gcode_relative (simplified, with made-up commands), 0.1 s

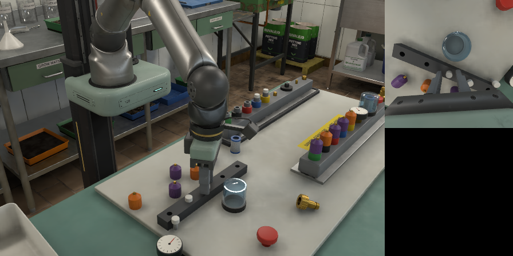R 655 -217 47, 0 0 -100, 50 -87 0, 32. Camera 1079 -722 542, -59 65 -48, 74 68 0

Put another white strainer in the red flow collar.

G91 G1 X0.1 Y-0.1 Z-0.3 A0.0 B0.0 C0.0 S0.0
